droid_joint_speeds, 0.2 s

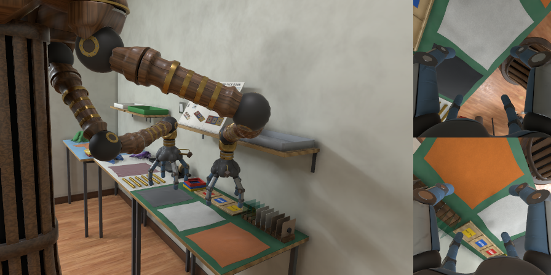R joints 48 72 -111 100 68 -72 -35, 635 -211 152, 1 2 -100, -6 100 2, 164, tips 0 -94 179, 90 0 179, 0 90 179, -90 0 179. L joints -84 47 98 112 -45 -99 49, 542 89 160, 2 -1 -100, -23 -97 1, 164, tips 0 94 179, 90 0 179, 0 -90 179, -90 0 179. Torso joints 461. Base. Camera -209 -1042 627, 65 74 -17, 76 -65 5

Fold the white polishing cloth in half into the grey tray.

[-0.02, -0.03, -0.03, 0.00, -0.03, 0.06, -0.12, 0.24, 0.000, 0.025, 0.001, -0.033, 0.000, 0.000, 0.000, -0.033, 0.000, 0.033, 0.000, 0.000, -0.02, -0.15, -0.06, -0.05, 0.19, -0.04, -0.47, 0.24, 0.000, -0.025, 0.000, -0.034, 0.000, 0.000, 0.000, 0.034, 0.000, 0.034, 0.000, 0.000, 0.000, 0.000, 0.000, 0.00]
